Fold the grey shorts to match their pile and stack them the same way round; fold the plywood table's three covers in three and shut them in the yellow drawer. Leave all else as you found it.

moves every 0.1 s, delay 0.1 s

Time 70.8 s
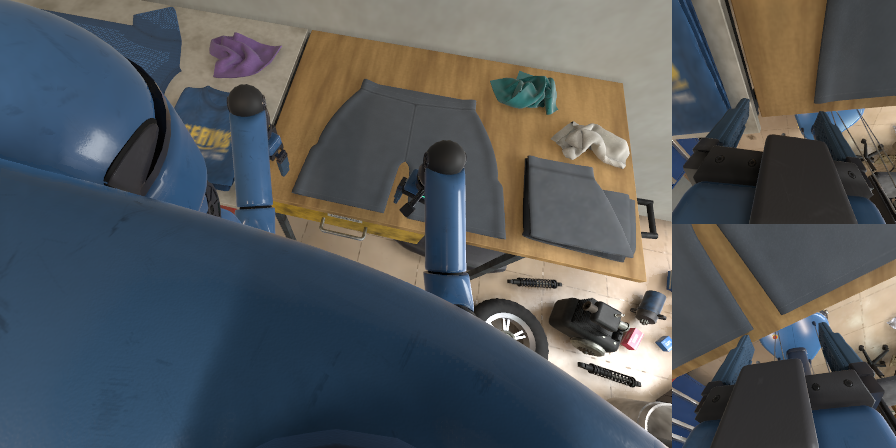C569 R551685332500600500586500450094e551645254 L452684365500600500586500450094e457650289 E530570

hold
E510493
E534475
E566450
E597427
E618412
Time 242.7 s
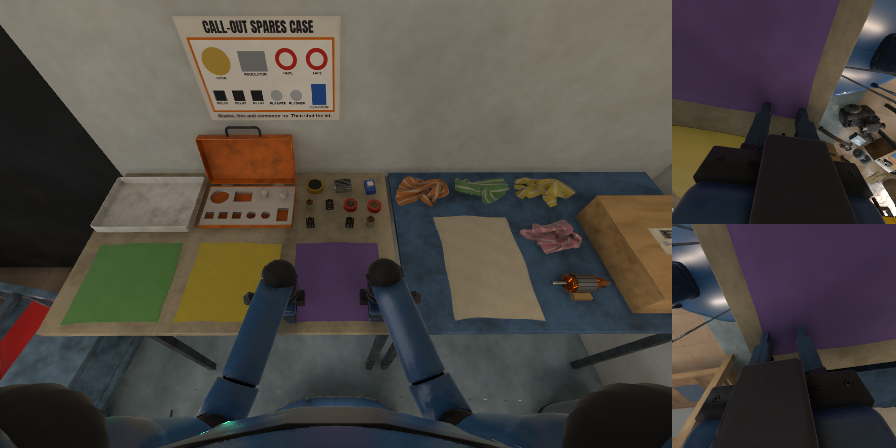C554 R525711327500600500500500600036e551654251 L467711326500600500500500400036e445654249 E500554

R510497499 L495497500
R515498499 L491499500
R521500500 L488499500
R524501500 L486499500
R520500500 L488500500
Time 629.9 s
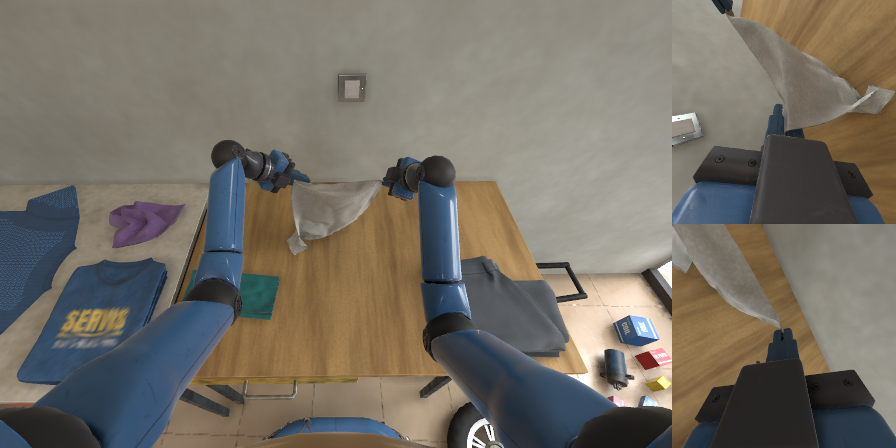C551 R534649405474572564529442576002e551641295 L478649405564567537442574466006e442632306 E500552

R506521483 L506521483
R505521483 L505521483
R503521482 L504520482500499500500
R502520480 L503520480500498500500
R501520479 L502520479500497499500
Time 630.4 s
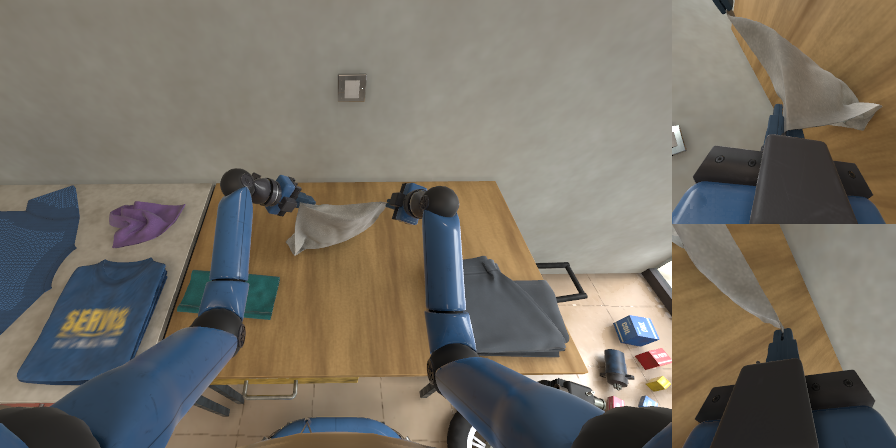C551 R537662394474572564529442576002e552649280 L481662394564567538443574465006e444642293 E500552

R501519478 L501519478500497499500
R500519478 L500519477500498500500
R500519478 L500519477500498500500
R499519477 L500519477499498500500
R499518476 L500518477500498500500
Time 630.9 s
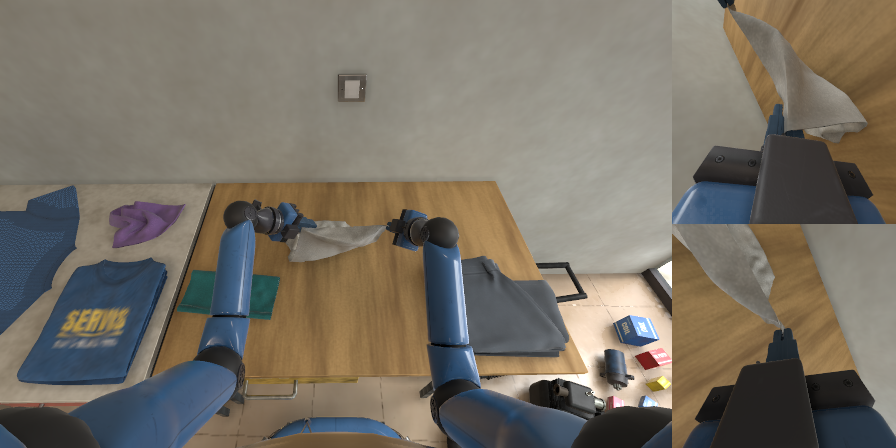C551 R537672383474572564529442576002e553652268 L482672383563567541445575463006e445648281 E500552

R500518476 L500518477500498500500
R500517477 L500517476
R500517476 L500517476
R500516476 L501517476
R501516476 L501516476
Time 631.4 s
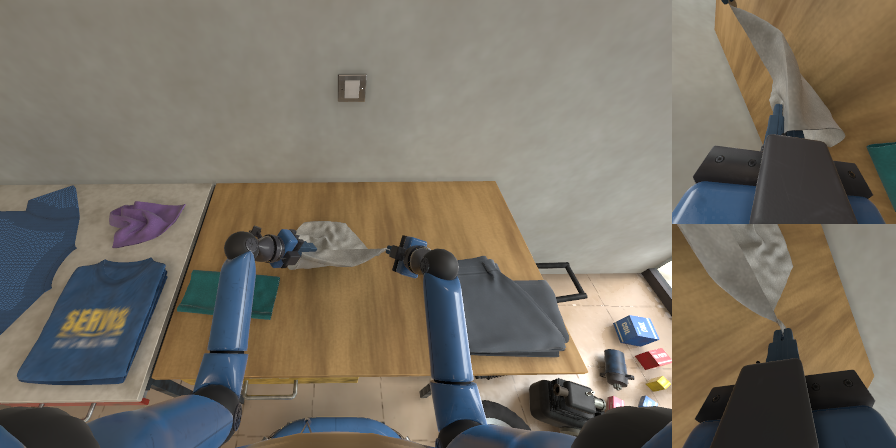C551 R537683368474572564529442576002e552655250 L482683368561567542446574461006e445654263 E500552

R501516475 L500516475
R500516475 L500516474
R499516474 L500516474
R499515474 L500515474
R500514474 L500514474
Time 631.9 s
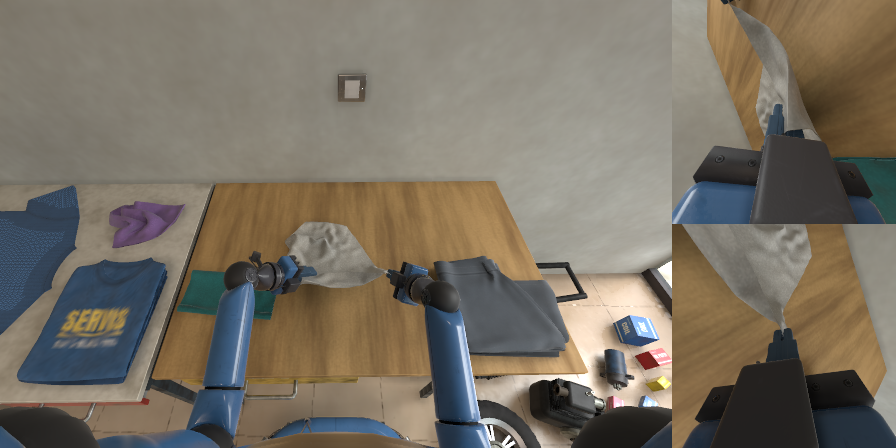C551 R537691355474572564529442576002e552655238 L482691356561567542446574461006e445655251 E500552

R500513475 L500514474
R500512475 L500512474
R499511475 L500511475
R499510476 L500510476
R500510476 L500508476
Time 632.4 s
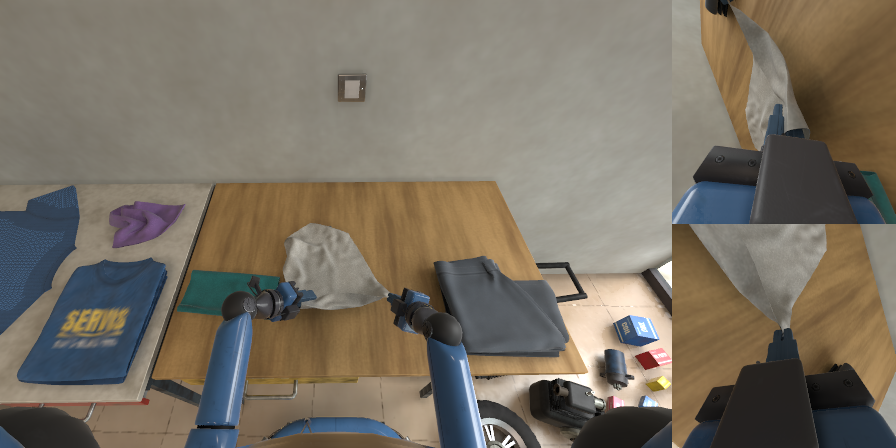C551 R537698341474572564529442576002e552652223 L482698341561567542446574461006e444655237 E500552

R500509475 L500507475
R500509473 L500507473
R500508472 L500507472
R500508472 L501507472
R500508473 L501507472
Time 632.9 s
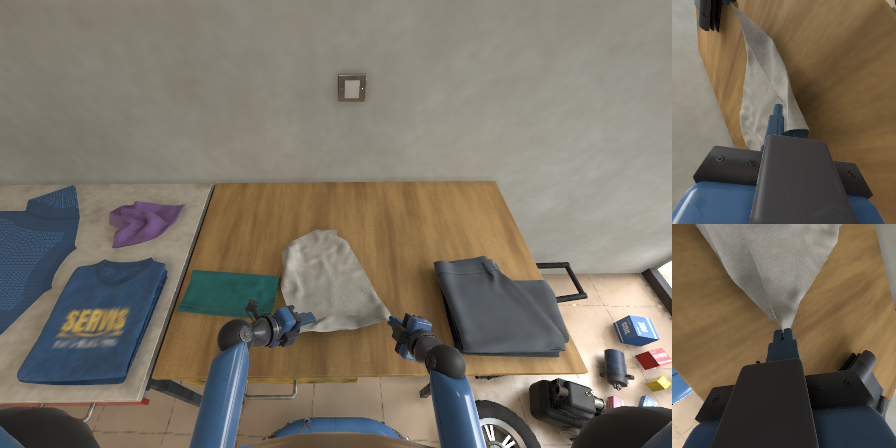C551 R537703327474572564529442576002e552648210 L482702327561567542446574461006e444652223 E500552

R500507474 L500506474
R500506476 L500505476
R499506480 L500504479
R499505483 L500503483
R500503488 L500502488
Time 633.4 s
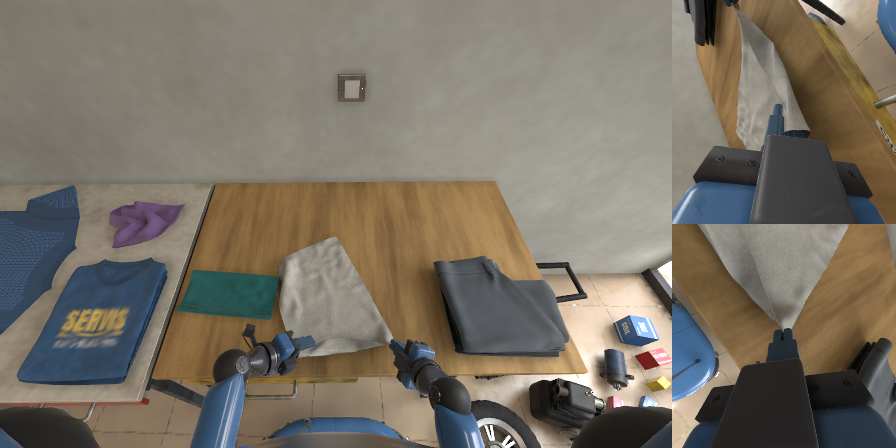C551 R537707312474572565529442576002e552641197 L482706312561567542446575461006e444647209 E500552

R500501493 L500502493
R500501497 L500501497
hold
R500500500 L500500500
hold
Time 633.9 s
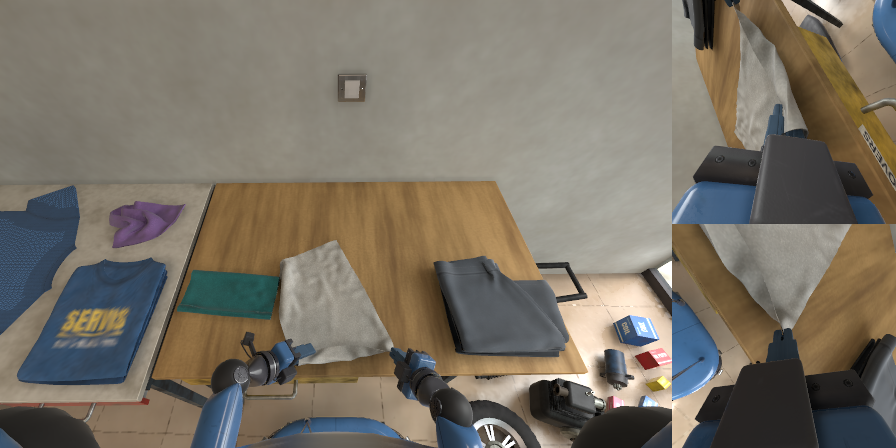C551 R537708309474572565529442576002e552640196 L482706309562567542446575461006e443647207 E500552

hold
hold
hold
hold
hold
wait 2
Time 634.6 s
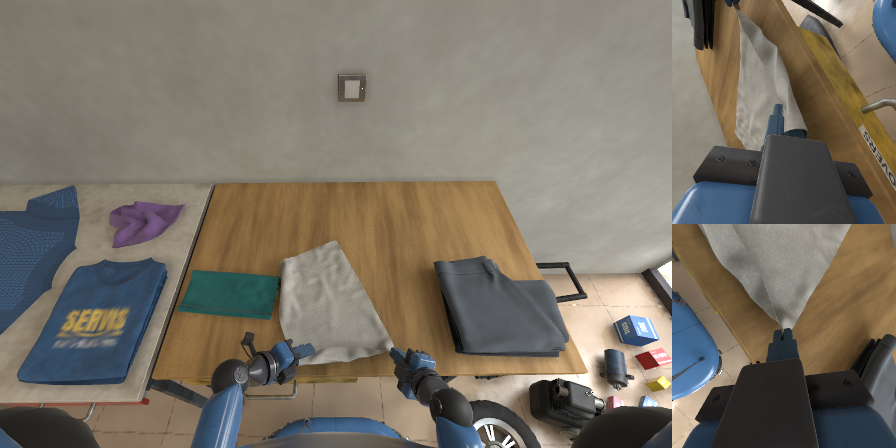C551 R537708309474572564529442576002e552640196 L482706309562567542446574461006e443647207 E500552

hold
hold
hold
hold
hold
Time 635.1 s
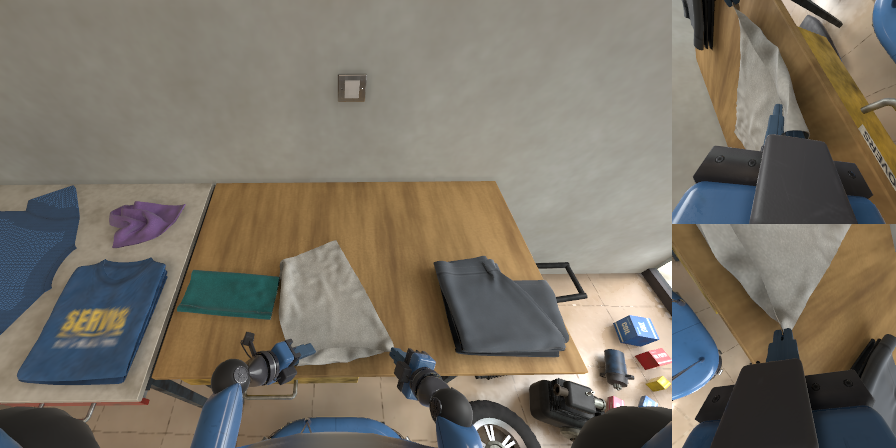C551 R537708309474572564529442576002e552640196 L482706309562567542446574461006e443647207 E500552

hold
hold
hold
hold
hold
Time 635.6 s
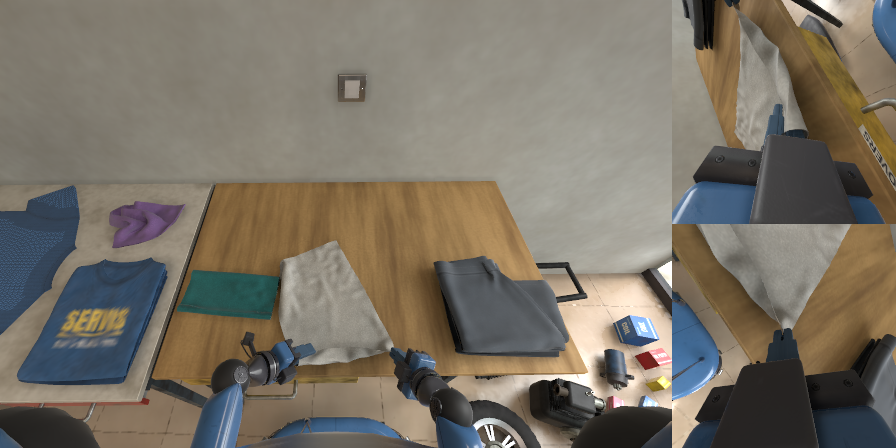C551 R537708309474572564529442576002e552640196 L482706309562567542446574461006e443647207 E500552

hold
hold
hold
hold
hold
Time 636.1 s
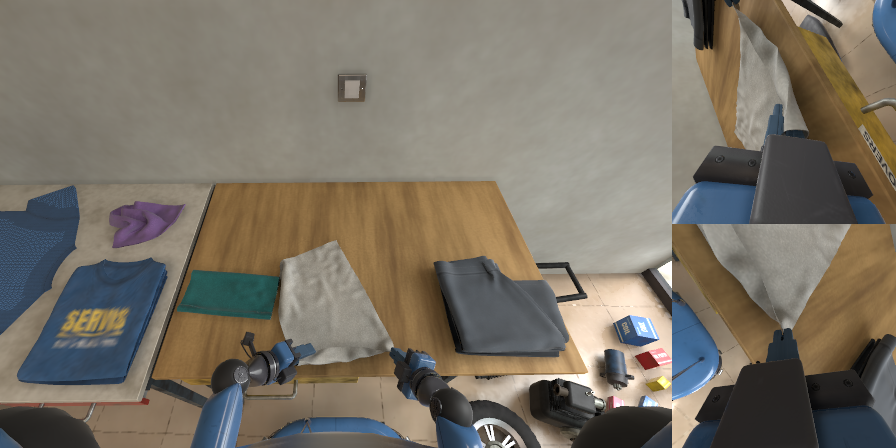C551 R537708309474572564529442576002e552640196 L482706309562567542446574461006e443647207 E500552

hold
hold
hold
hold
hold
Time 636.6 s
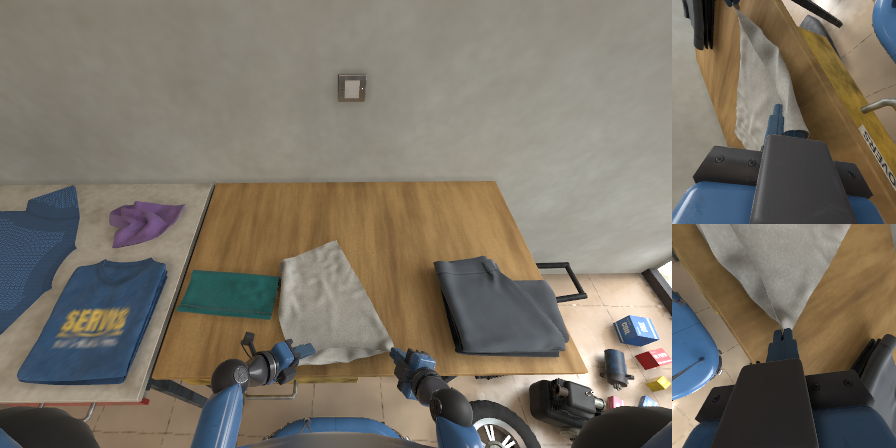C551 R537708309474572564529442576002e552640196 L482706309562567542446574461006e443647207 E500552

hold
hold
hold
hold
hold
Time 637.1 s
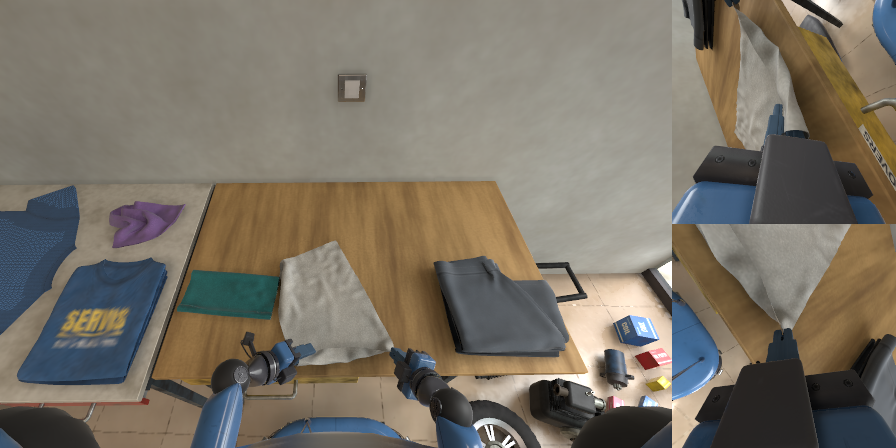C551 R537708309474572564529442576002e552640196 L482706309562567542446575461006e443647207 E500552

L500500500500500500514
L500499500
L500499499500500500510
L501498499
L501497500500500500507
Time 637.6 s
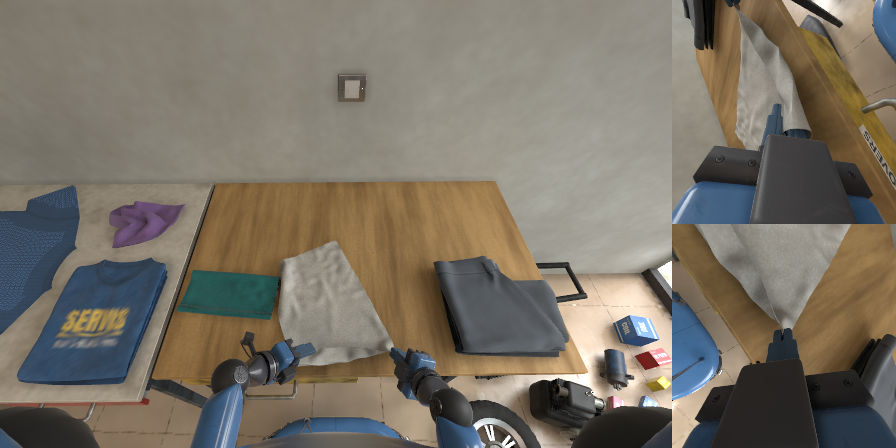C551 R537708309474572564529442576002e552640196 L482706309562567542446574461017e443647207 E500552

L501497500
L499496500
L496494501
L492492503
L487489506
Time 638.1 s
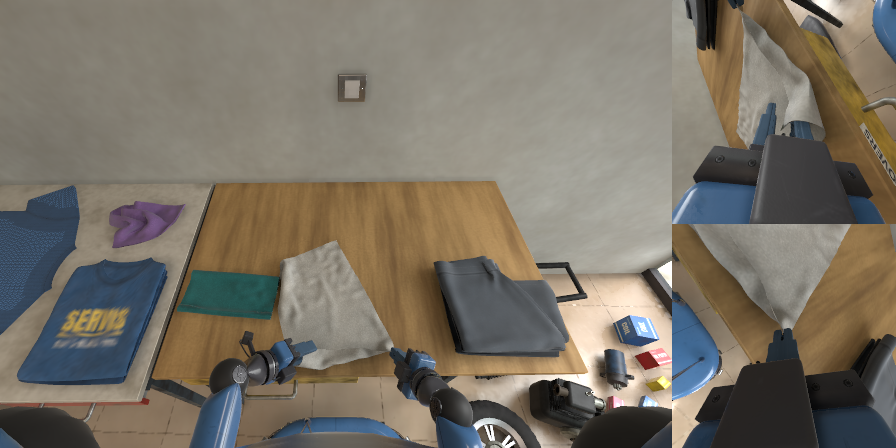C551 R537708309474572564529442576002e552640196 L482704309562567542446574461024e444646207 E500552

L483487508
L480485509
R500498501 L479485509
R500495503 L479485509
R499491507 L481486509
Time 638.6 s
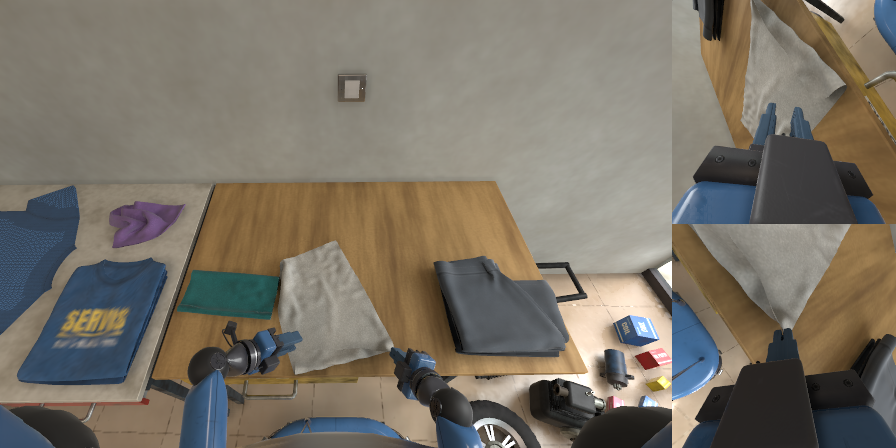C551 R537708309474572564529442576002e552640196 L472696313562567542446575461024e452648211 E500552

R499485511 L483486511499499500500
R498479515 L484485513498498498503
R498473520 L485484516497497497500
R498469523 L487484520496497496500
R497466525 L488484522495496494500
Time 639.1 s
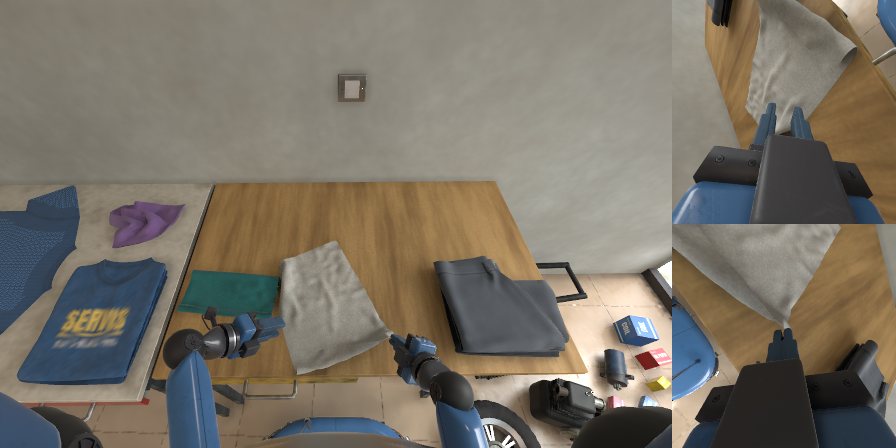C551 R536698316474572564529442576002e553642200 L462688320562566542449575458024e454651221 E500552

R496465526 L488484523495495494504
R496464527 L490484524494495494500
R496463527 L491485524494495493500
R496464527 L492486523494495492500
R496466526 L495486522493495492500
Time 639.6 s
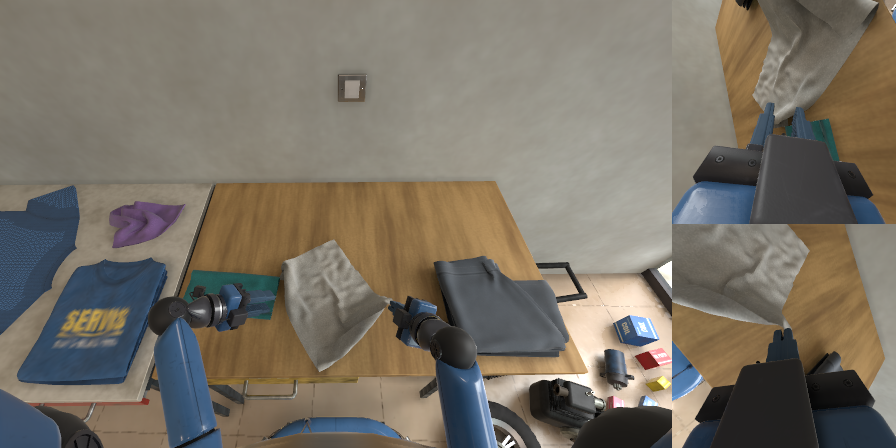C551 R534678331474572564529442576002e554649214 L456679333566563541462575446028e449655236 E500552

R496469524 L497488519493495493500
R496472522 L498490516494495494503
R496473520 L499491514495495494500
R495474520501498499500 L501491513495495493500
R495474520501497499500 L501491513494494493500
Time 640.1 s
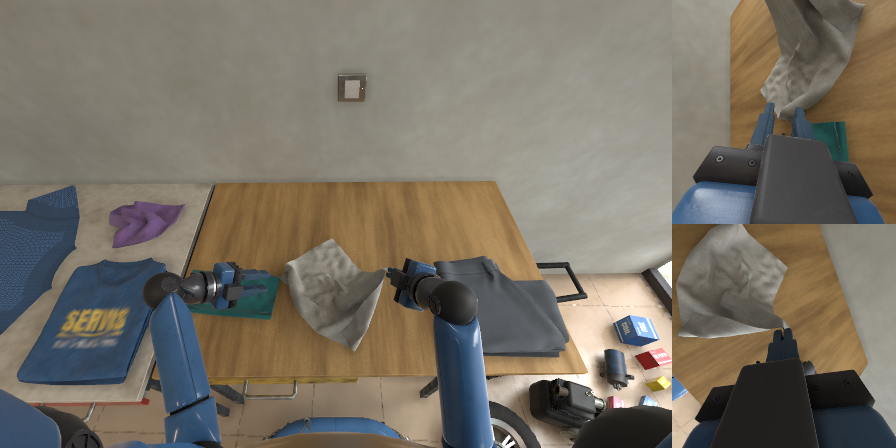C551 R532661344474572564529442576002e553654234 L454673343570558540478572434028e444655248 E500552

R495474521502497499500 L500492513493494493500
R494473522502496499500 L501492513493494492500
R493473522502494498500 L502492513493494492500
R493472522503494498500 L501492513493494492500
R494472522504493498500 L501493513493494491500
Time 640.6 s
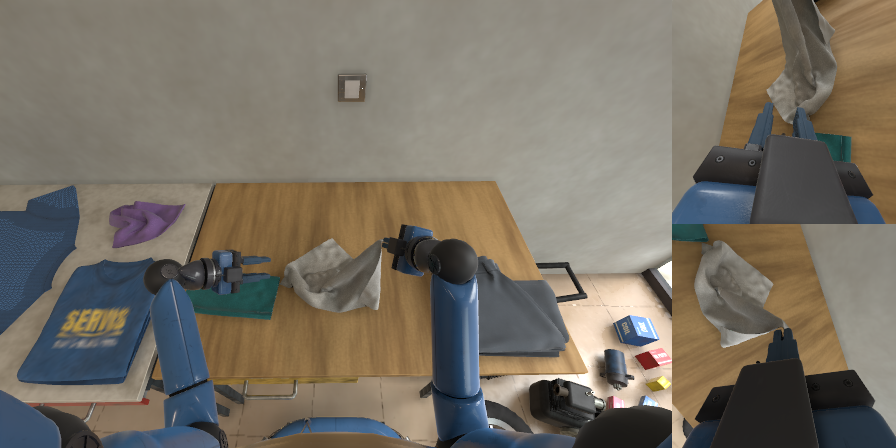C551 R529647356471571564521439576002e552655255 L455669351574553541497564423031e441655254 E500552

R493472522504492497500 L502493513492493491500
R493472523504492497500 L502492513492493491500
R493473523504492497500 L502492512492494491500
R493473522504492497500 L502493512492493491500
R493474522504491497500 L502493512493493491500
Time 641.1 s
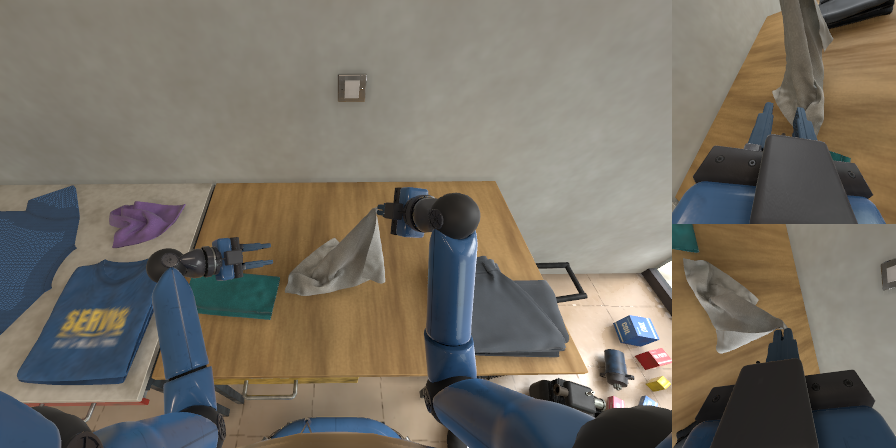C551 R525631369465568565507433574002e550650276 L456665358577546543517550415031e439654260 E500552

R493474521504490497500 L502494511493494492503
R493474520505491497500 L502494511492494492500
R493475521505491497500 L502494511492493491500
R493476520504490497500 L502494510493493491500
R494477519504491497500 L502494510494494492500
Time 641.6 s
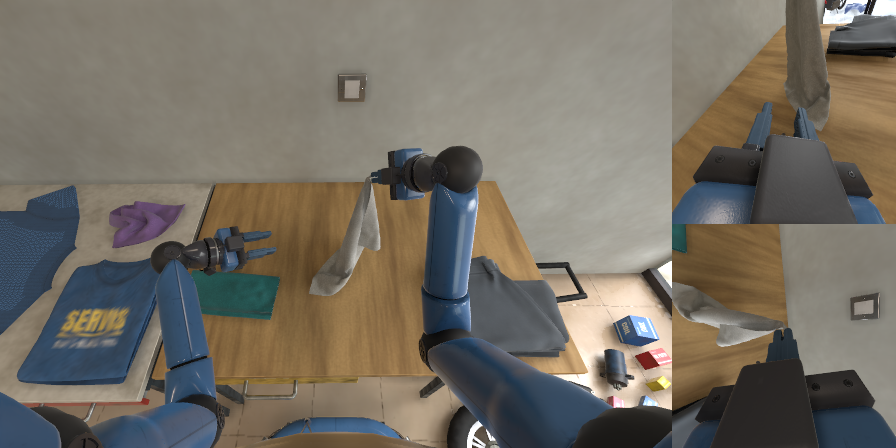C551 R521617381457565563490427568002e549641294 L457661365579540547535533412034e438653264 E500552

R494478518505491497500 L502495510493495493500
R494479516505491498500 L502495509493495493500
R494480515504492498500 L502496508494494493500
R495482515504493497500 L501496507495495494500
R495483513504493497500 L501496506495496494500
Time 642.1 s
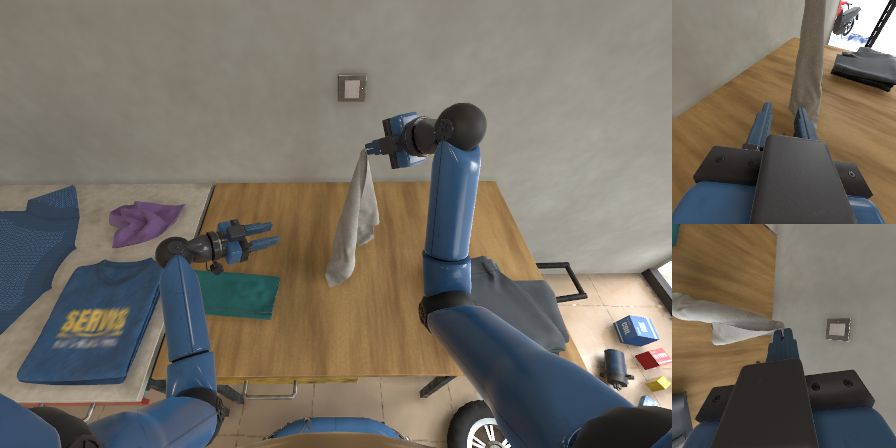C551 R517605391450563560475423559002e549632307 L458659370579535551549515414034e438653266 E500552

R495485511503493498500 L501496506496496495500
R496487511503494498500 L502497505496496496500
R497489509503495498500 L502498504496497496500
R498491507502496499500 L501498504497498496500
R499492505501497499500 L500498503498498497500
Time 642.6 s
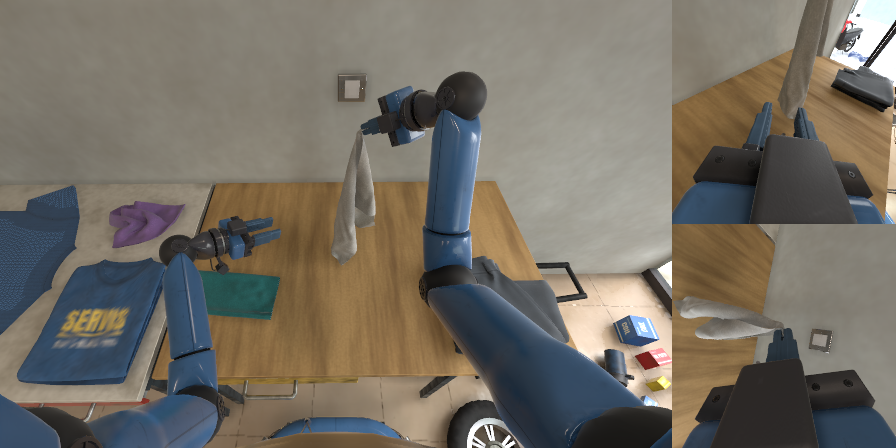C551 R515598397446562557464422551002e549624314 L459657373578532553556503417034e438652267 E500552

R499495503501498499500
R499497501501499500500 L500499500
hold
R500499500
hold
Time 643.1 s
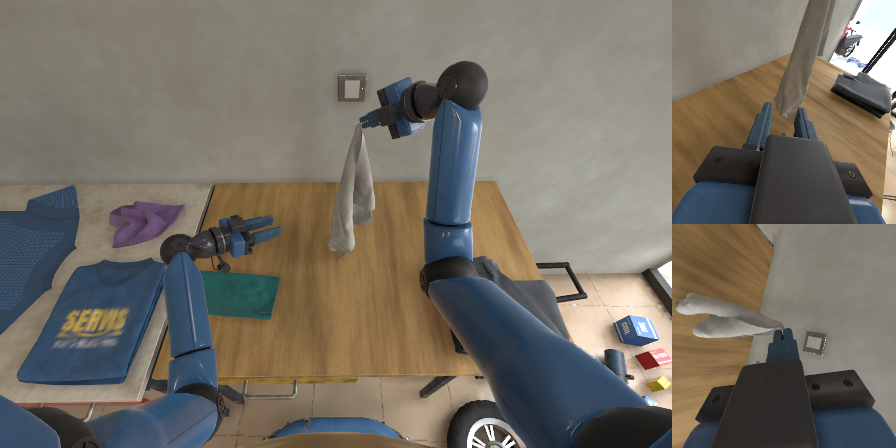C551 R514595399444561556462421548002e549622316 L459657374578531554557500418034e437652268 E500552

hold
hold
hold
hold
hold
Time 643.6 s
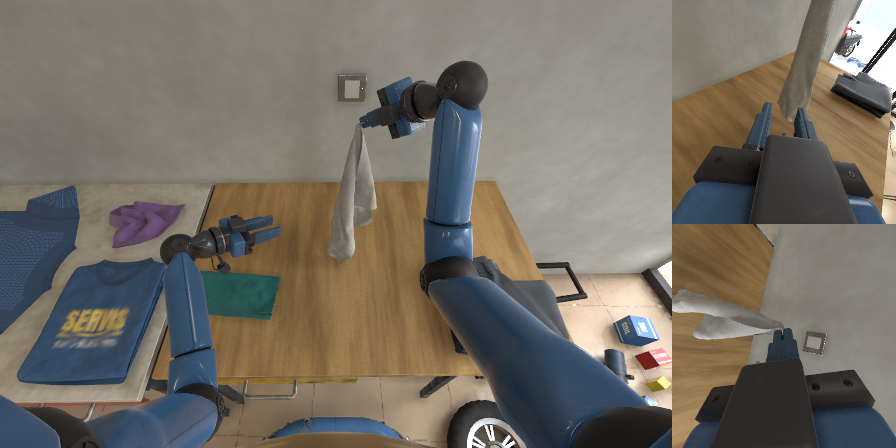C551 R514595399444561556462421548002e549622316 L459657374578531554557500418034e437652267 E500552

hold
hold
hold
hold
hold
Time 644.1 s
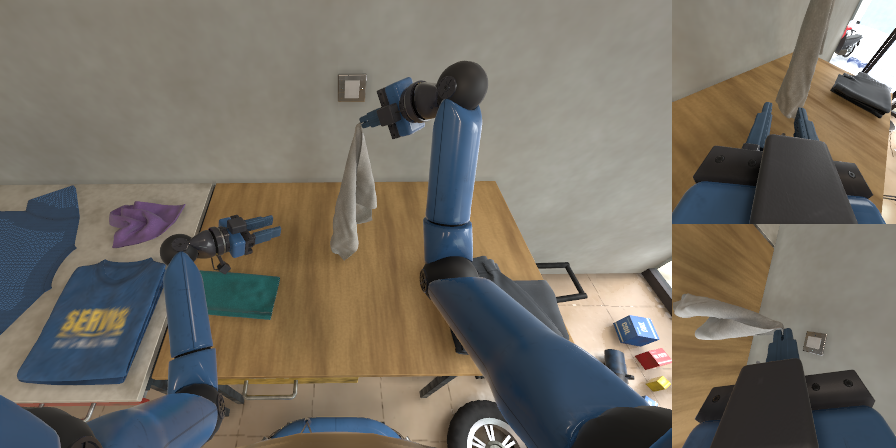C551 R514595399444561556462421548002e549622316 L459657374578531554557500418034e437652267 E500552

hold
hold
hold
hold
hold
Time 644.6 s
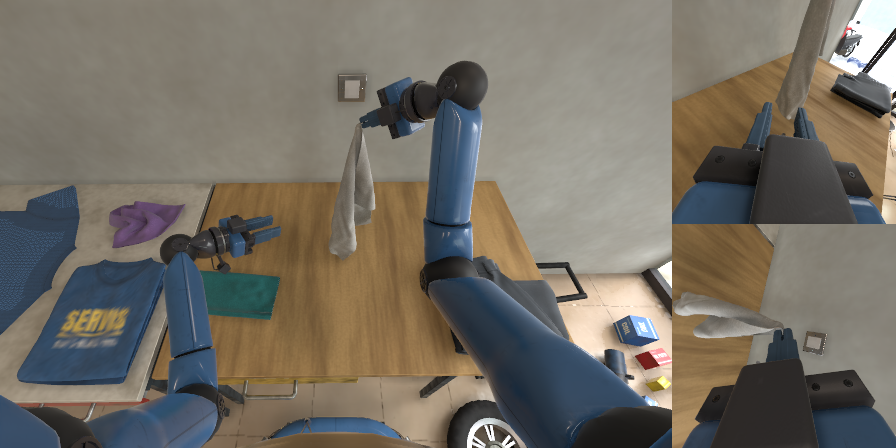C551 R514595399444561556462421548002e549622316 L459657374578531554557500418034e437652267 E500552

hold
hold
hold
hold
hold
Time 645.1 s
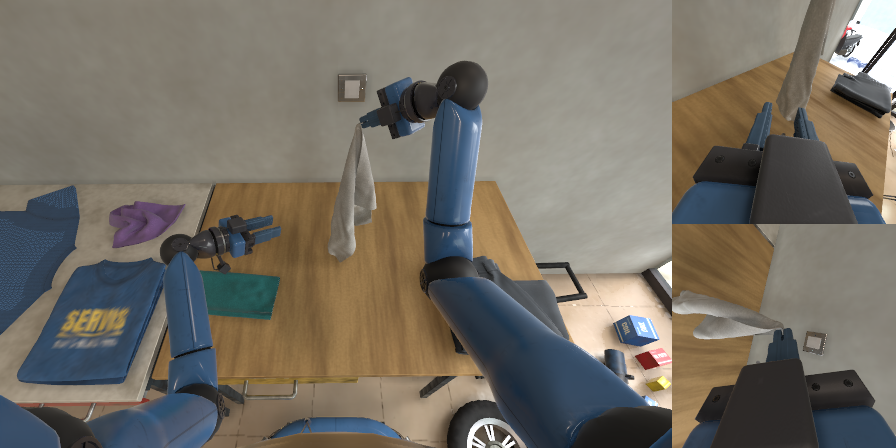C551 R514595399444561556462421548002e549622316 L459657374578531554557500418034e437652267 E500552

hold
hold
hold
hold
hold
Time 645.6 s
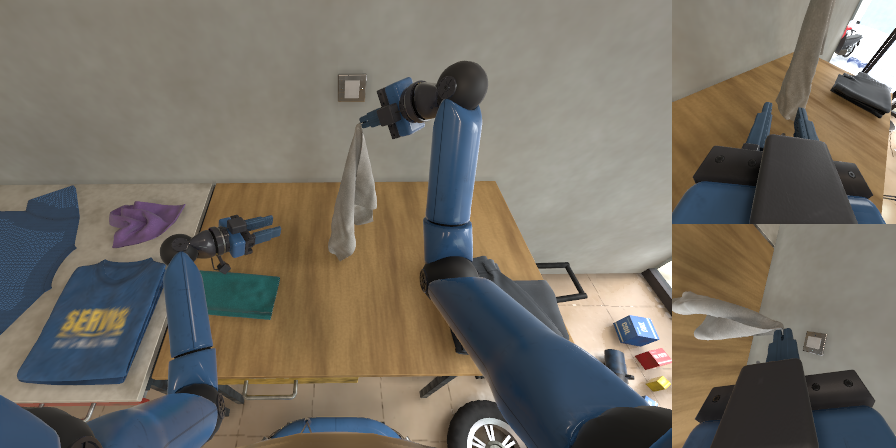C551 R514595399444561556462421548002e549622316 L459657374578531554557500418034e437652267 E500552

hold
hold
hold
hold
hold
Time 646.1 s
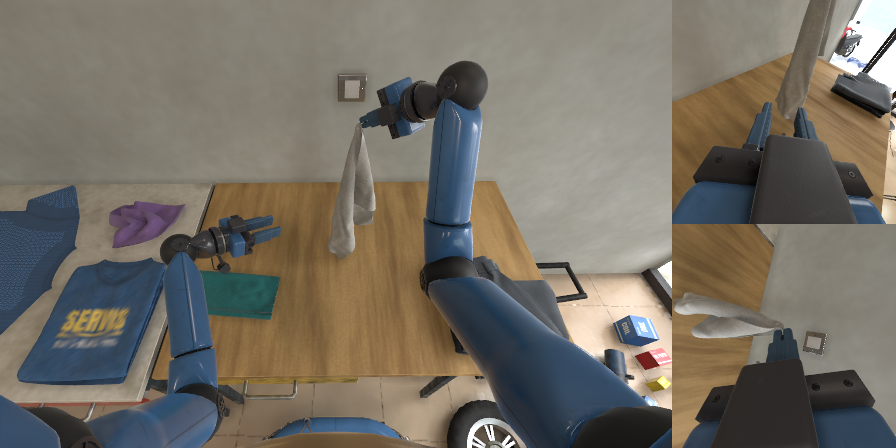C551 R514595399444561556462421548002e549622316 L459657374578531554557500418034e437652267 E500552

hold
R500500500500499498500
R500500500501499497500
R500499500502499495500
R500499500502499493500
R500499500502499490500
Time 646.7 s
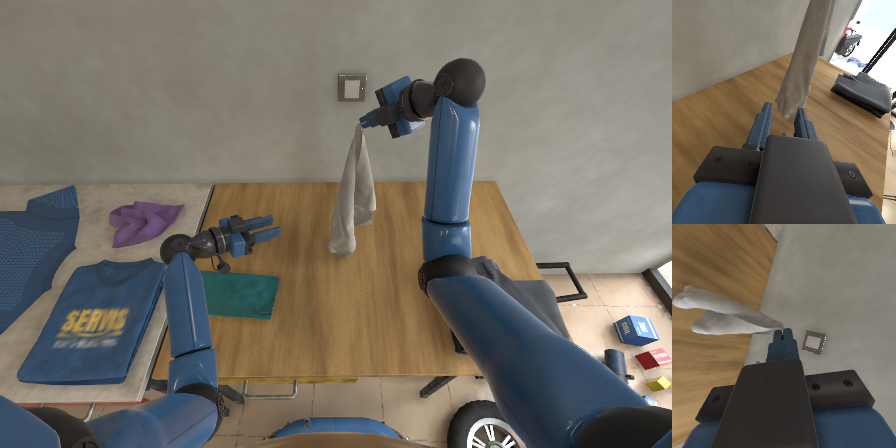C551 R514595399447564557457423547002e548621317 L459657374578531554557500418034e437652267 E500552

R499499500503499488500
R500498501504499486500
R500499501504498485500
R500499501504498484500
R500499500505498483500
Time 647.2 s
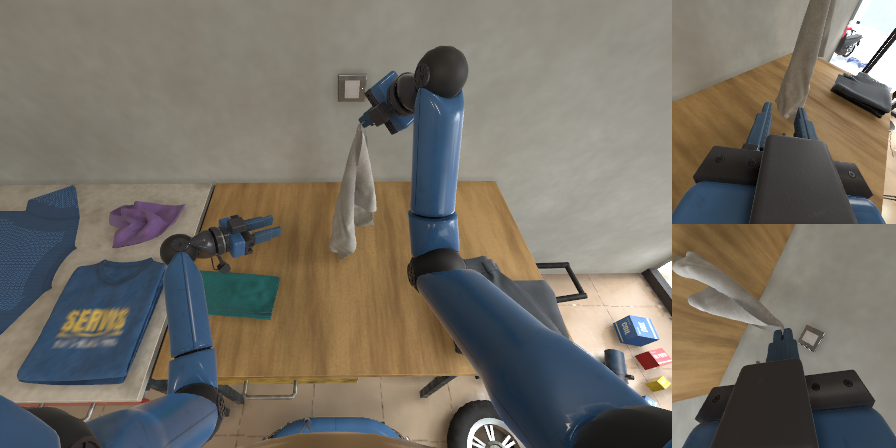C551 R514595400465572560435435540002e542618319 L459657374578531554557500418034e437652267 E500552

R500499501505498482500
R500499501505498482500
R500499501505498482500
R500499501505498482500
R500499501505498482500
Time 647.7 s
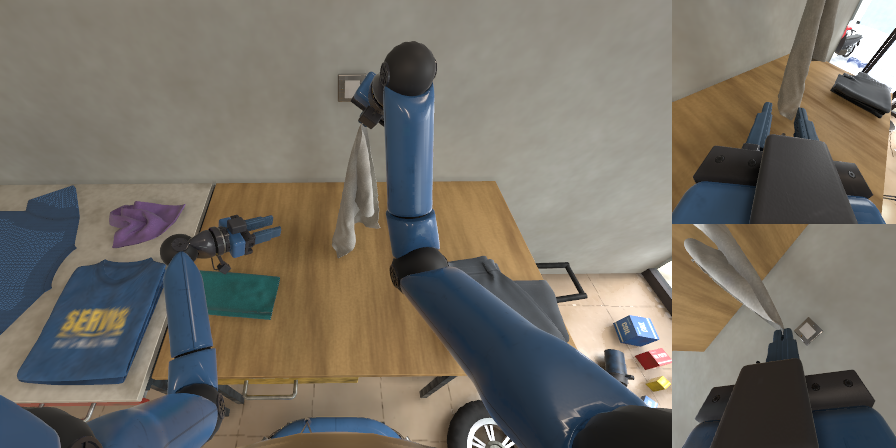C551 R514595401485574566416455532002e535617318 L459657374578531554557500418034e437652267 E500552

R500499501505498482500
R500499501504498483500
R500499501504498485500
R500499500504499486500
R500499500503499487500
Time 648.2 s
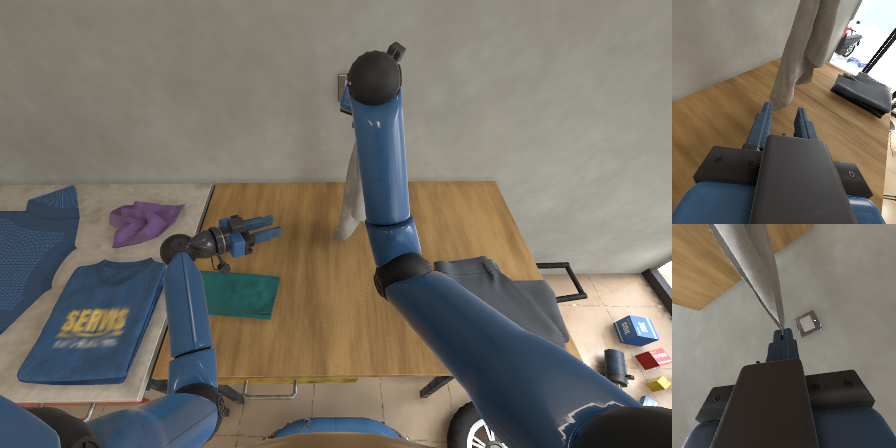C551 R514594401506570572405482526002e528618315 L459657374578531554557500418034e437652267 E500552

R500499501503499490500
R499499500503499492500
R500499500502499494500
R500500500501500496500
R500500500
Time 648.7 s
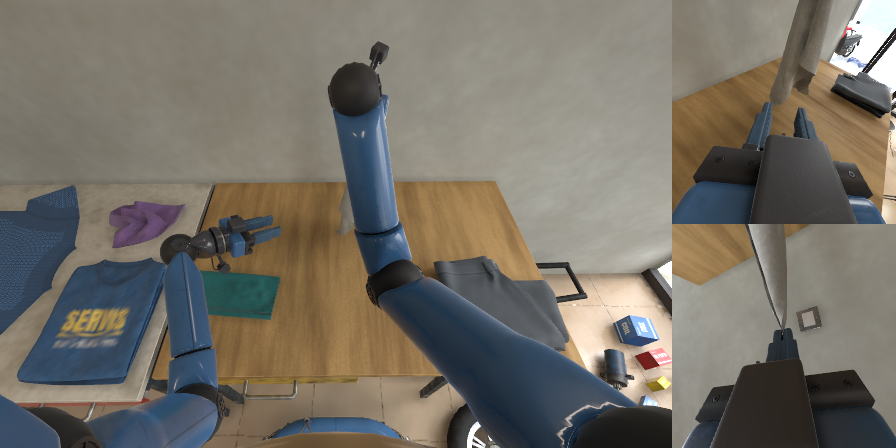C551 R514594402516564575403497524002e524619312 L459657374578531554557500418034e437652268 E500552

hold
hold
hold
hold
hold
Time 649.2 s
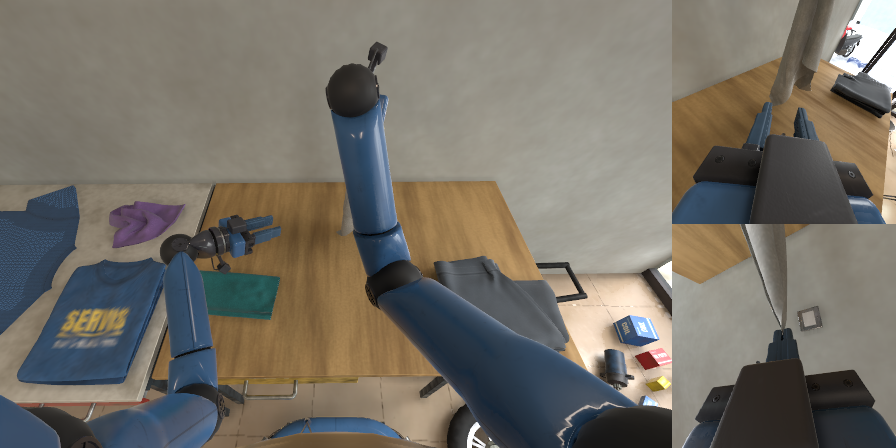C551 R514594402516564575403497524002e524619312 L459657374578531554557500418034e437652267 E500552

hold
hold
hold
hold
hold
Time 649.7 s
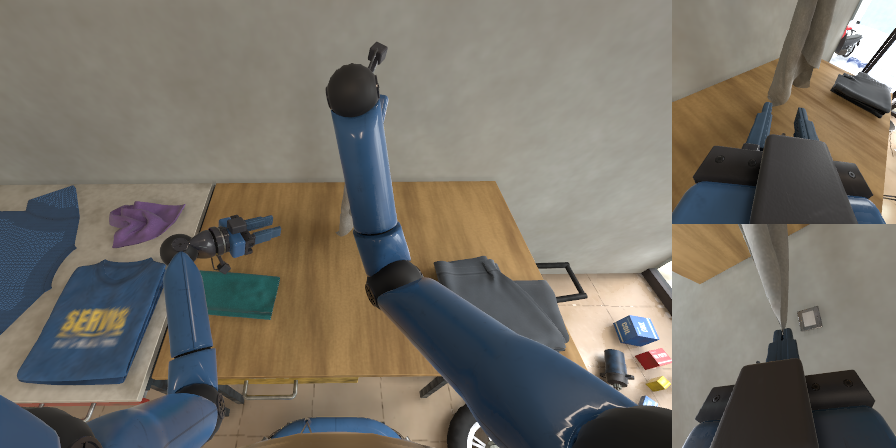C551 R514594402516564575403497524002e524619312 L459657374578531554557500418034e437652267 E500552

hold
hold
hold
hold
hold
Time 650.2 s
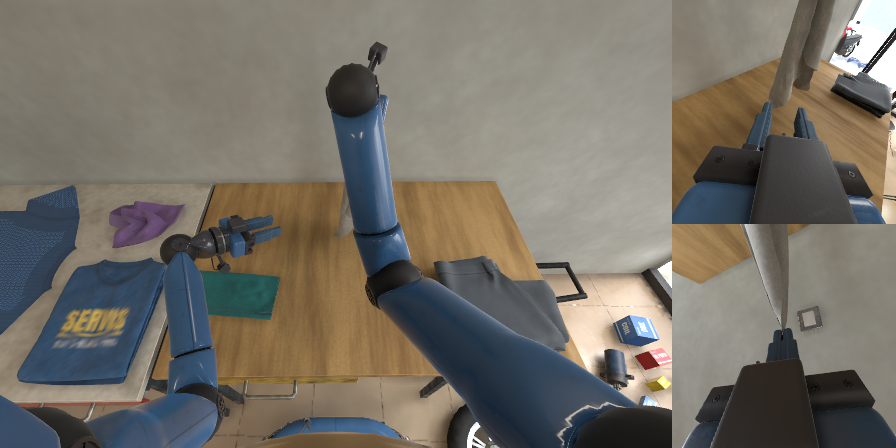C551 R514594402516564575403497524002e524619312 L459657374578531554557500418034e437652267 E500552

hold
hold
hold
hold
hold
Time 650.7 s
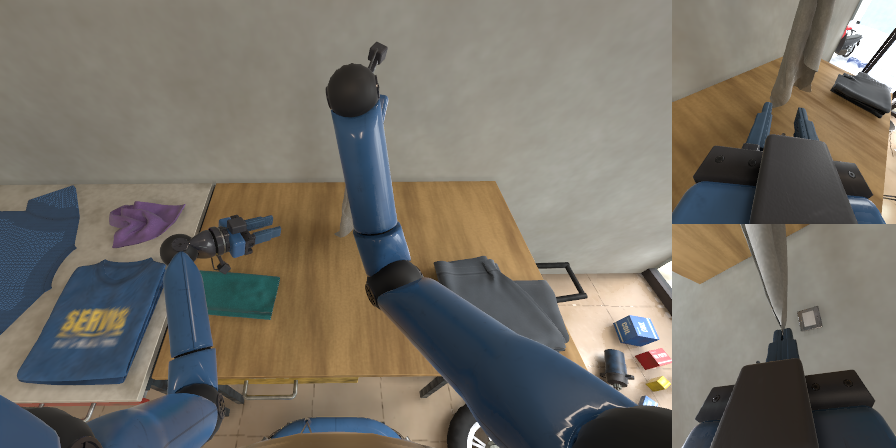C551 R514594402516564575403497524002e524619312 L459657374578531554557500418034e437652267 E500552

hold
hold
hold
hold
hold
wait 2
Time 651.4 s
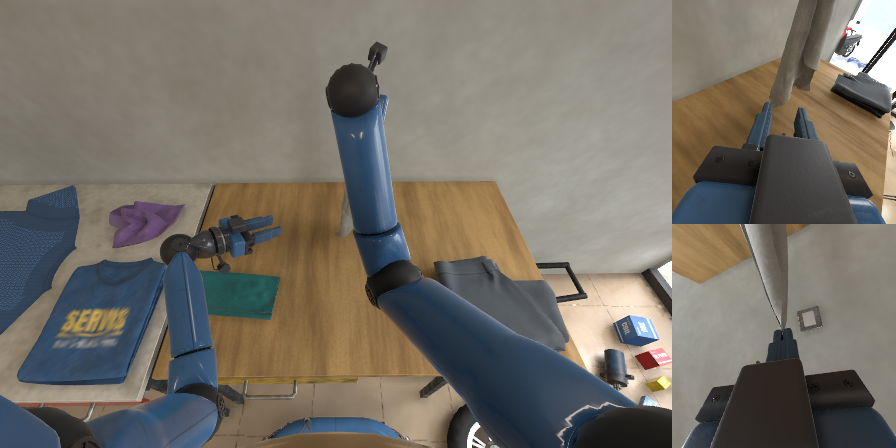C551 R514594402516564575403497524002e524619312 L459657374578531554557500418034e437652267 E500552

hold
hold
hold
hold
hold
